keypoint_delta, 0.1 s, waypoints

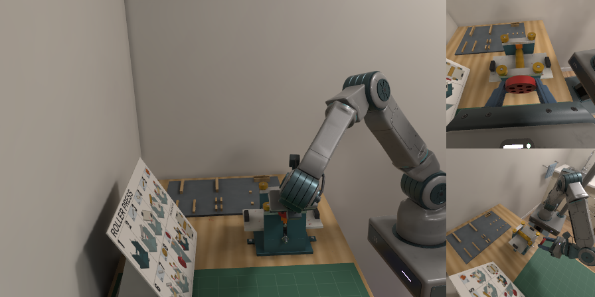R 145 576 1075, 0 61 79, 100 -2 2, 57. Base. Camera 753, -1 35 94, 100 4 0

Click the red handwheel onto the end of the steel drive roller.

R503527491508502498485504498 B500500500
